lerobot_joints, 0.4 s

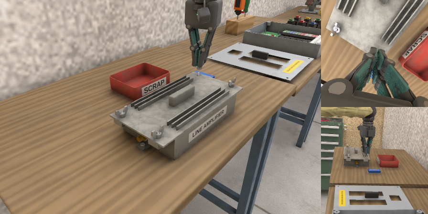R joints 137 55 51 103 -65 -86 -57, 704 -356 109, 0 0 -100, 100 10 0, 3. Torso joints 454. Camera 466 253 352, 44 -73 -52, -86 -51 -1
{"j1.pos": 136.6, "j2.pos": 54.8, "j3.pos": 50.8, "j4.pos": 103.4, "j5.pos": -65.4, "j6.pos": -85.7, "j7.pos": -56.8, "grip.pos": 3, "t1.pos": 453.8}

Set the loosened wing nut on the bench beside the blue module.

{"j1.pos": 140.8, "j2.pos": 56.2, "j3.pos": 46.7, "j4.pos": 105.1, "j5.pos": -64.9, "j6.pos": -85.6, "j7.pos": -23.3, "grip.pos": 0, "t1.pos": 452.8}
